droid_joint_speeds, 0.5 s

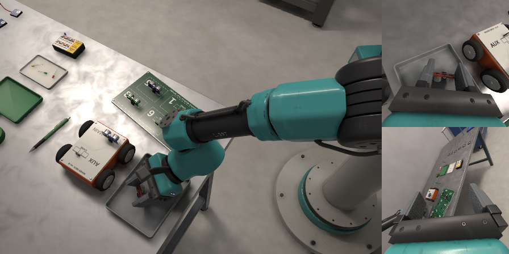R joints 24 15 135 151 50 29, 548 -321 280, 98 6 -20, -7 -83 -56, 94. L joints -6 60 81 58 -36 123, 816 190 41, 80 24 -55, 30 -96 1, 44. Camera 706 459 783, -3 -51 -86, -100 6 0

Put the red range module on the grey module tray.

[0.00, 0.00, 0.00, 0.00, 0.00, 0.00, 0.00, 0.00, 0.02, 0.00, -0.02, -0.01, 0.02, 0.64]
